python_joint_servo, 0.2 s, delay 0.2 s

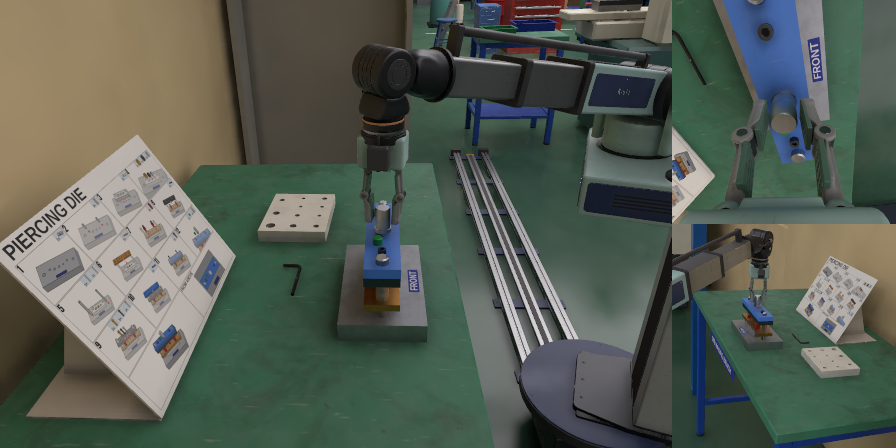R joints -58 102 144 144 0 -101 138, 444 618 166, 0 0 -100, -99 -16 0, 31. Torso joints 614. Base. Camera 175 1352 556, 39 -80 -46, -91 -42 -4
arm.servo_j([-1.004, 1.773, 0.144, 0.144, -0.001, -1.770, 2.410])
arm.gripper.move(0.031)
torso.move(0.614)
base.move(0.000, 0.000, 0.000)

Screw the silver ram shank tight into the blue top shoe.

arm.servo_j([-1.003, 1.773, 0.144, 0.144, 0.002, -1.771, 1.331])
